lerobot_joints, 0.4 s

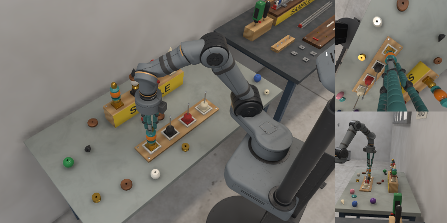R joints 23 -60 25 99 -18 66 -137, 497 161 998, 0 0 -100, 42 91 0, 25. Torso joints 768. Base. Camera -16 763 2027, 38 -53 -76, -82 -58 0
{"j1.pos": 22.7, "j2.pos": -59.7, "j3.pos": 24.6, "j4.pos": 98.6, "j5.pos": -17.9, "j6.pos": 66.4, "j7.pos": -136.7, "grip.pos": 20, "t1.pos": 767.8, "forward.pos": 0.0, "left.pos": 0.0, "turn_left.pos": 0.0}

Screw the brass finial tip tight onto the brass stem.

{"j1.pos": 21.6, "j2.pos": -58.2, "j3.pos": 24.4, "j4.pos": 99.0, "j5.pos": -18.0, "j6.pos": 66.6, "j7.pos": -87.5, "grip.pos": 15, "t1.pos": 768.0, "forward.pos": 0.0, "left.pos": -0.1, "turn_left.pos": 0.0}
